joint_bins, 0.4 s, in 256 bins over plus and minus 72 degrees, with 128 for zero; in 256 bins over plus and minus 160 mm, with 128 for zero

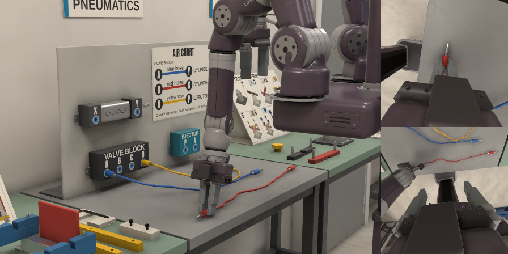R joints -34 2 4 130 0 44 34, 284 -40 346, 0 0 -100, 0 -100 0, 94. L joints -13 18 89 70 -66 16 168, 296 192 15, 0 26 -97, 100 0 0, 14. Torso joints 855. Base. Camera -421 1400 488, 53 -83 -18, -84 -54 0

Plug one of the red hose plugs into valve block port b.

128 128 129 128 128 128 128 255 130 145 88 153 156 130 91 0 129 128 128 128
